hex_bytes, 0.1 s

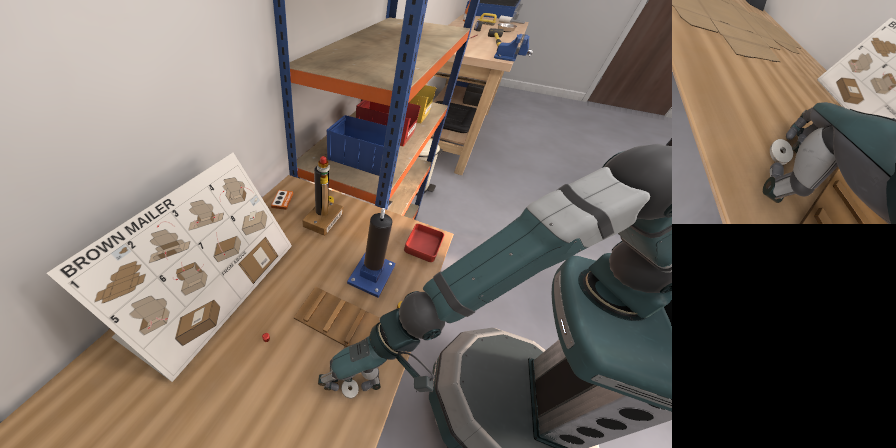R 45 661 205, 1 98 -17, -100 0 -3, 28, tips 16 17 106, 16 76 108, 6 44 74. Base. Camera 1440, 2 70 72, 100 -3 0

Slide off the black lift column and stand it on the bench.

81780177F800800800B55800800800800800800800800800800800800
